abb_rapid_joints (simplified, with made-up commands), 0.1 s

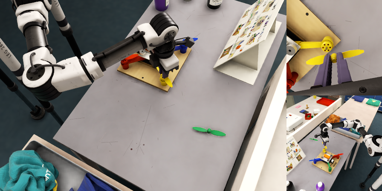R joints 49 91 -83 106 93 -96 -1, 728 29 114, 0 0 -100, 84 -54 0, 12. Torso joints 541. Base. Camera 965 -440 896, -29 40 -87, 87 48 -7
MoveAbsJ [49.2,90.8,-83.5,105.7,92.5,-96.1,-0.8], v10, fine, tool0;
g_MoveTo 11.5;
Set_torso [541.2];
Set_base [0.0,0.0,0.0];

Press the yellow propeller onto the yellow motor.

MoveAbsJ [47.8,90.8,-84.3,106.8,92.4,-95.3,11.8], v150, fine, tool0;
g_MoveTo 0.0;
Set_torso [538.1];
Set_base [0.1,0.0,0.0];
